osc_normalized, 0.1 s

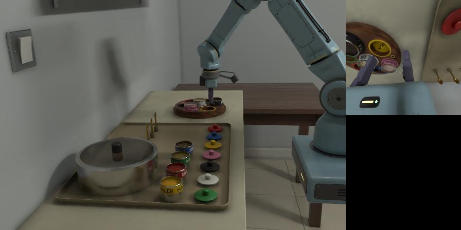R 475 -237 87, 1 0 -100, -11 99 0, 63. Base. Camera 369 1107 457, 18 -94 -30, -98 -18 -5

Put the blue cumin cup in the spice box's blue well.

[0.018, 0.150, -0.005, 0.000, 0.000, 0.000, -0.75, 0.000, 0.000, 0.000]
